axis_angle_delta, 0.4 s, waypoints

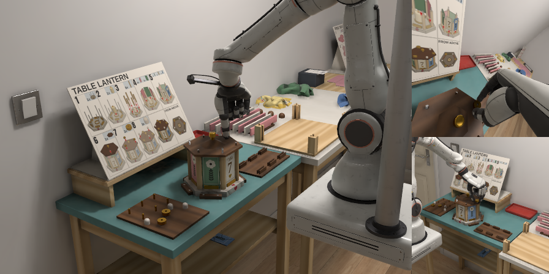R 544 -66 169, 0 0 -100, 50 -86 0, 8, tips 20 46 177, 22 88 178, 9 63 99, -14 58 89, -30 57 80. Base. Camera -338 1160 720, 58 -73 -35, -79 -61 -3

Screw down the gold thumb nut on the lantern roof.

position: 0.1 0.0 0.0; gripper: 0.9; thumb: -1.3 0.1 -0.1; index: 1.2 0.0 -0.1; middle: 0.0 0.0 -0.1; little: 0.0 0.0 0.0
base: 0.0 0.0 0.0
